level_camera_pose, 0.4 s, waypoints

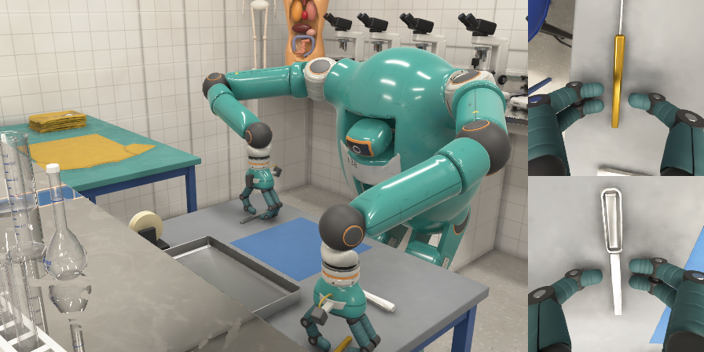R -17 558 1322, 0 100 -1, 74 -1 -67, 30, tips 0 -24 129, 12 23 130, -12 23 130. L 119 557 720, 1 100 0, -80 1 59, 27, tips 0 23 129, 12 -22 131, -12 -21 131. Base. Camera 556, 0 31 95, 100 1 0
R496639581500600499574499433030t500500500i500500500m500500500 L530639430501600500420501559027t500500500i500500500m500500500 B500500500

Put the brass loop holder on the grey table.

R496640580500600499573500432018t500506500i500493500m500493500 L530640430501600500420501560015t500495500i500508500m500508500
